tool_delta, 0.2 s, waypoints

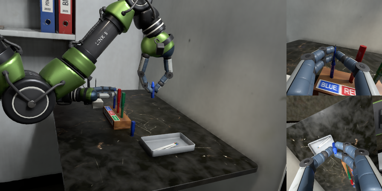R 44 162 633, 0 100 0, -99 0 -11, 0, tips 0 -9 145, 12 10 147, -12 6 145. L -104 291 978, 84 0 55, 55 -3 -84, 1, tips 0 10 145, 12 -8 147, -12 -8 147. Base. Camera 1161, 3 29 96, 100 -9 0

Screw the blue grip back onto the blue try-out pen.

R500500500t500503499i500494497m500499500 L500500500500500500504t500502500i500497500m500497500 B500500500
